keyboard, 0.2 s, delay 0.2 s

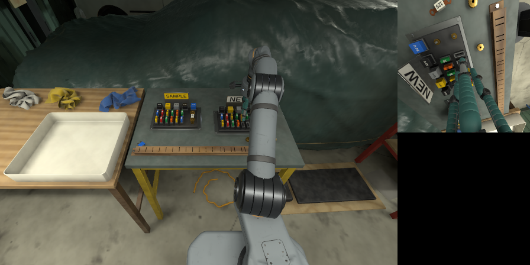R 234 650 682, 0 100 -2, 44 -2 -90, 34. Base. Head 0 49. Camera 755, 0 75 66, 100 0 0

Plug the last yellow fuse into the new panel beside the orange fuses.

> f4 x9
